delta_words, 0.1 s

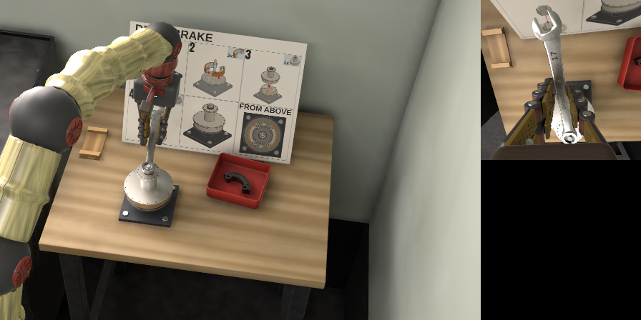R -110 1303 1210, -7 100 1, 98 7 -17, 21. Base. Camera 1447, 5 75 66, 100 -7 0

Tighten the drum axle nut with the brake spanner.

R right 20 down 1 near 3 cw 6 tipright 2 close 21 B500500500
